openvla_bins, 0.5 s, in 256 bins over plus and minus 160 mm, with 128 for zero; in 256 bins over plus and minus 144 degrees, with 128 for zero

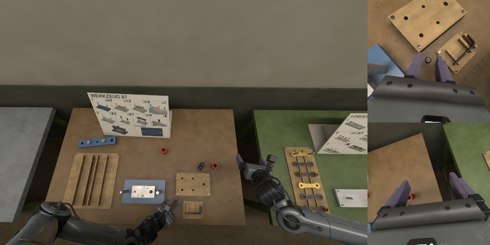R 301 169 702, 10 -30 95, 99 14 -6, 94. L -44 426 810, 50 -10 86, 63 72 -28, 34. Base. Head 0 69. Camera 951, 0 -36 -93

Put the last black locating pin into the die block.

128 128 128 128 128 128 255 131 127 134 128 128 128 0 128 128 128 128 128
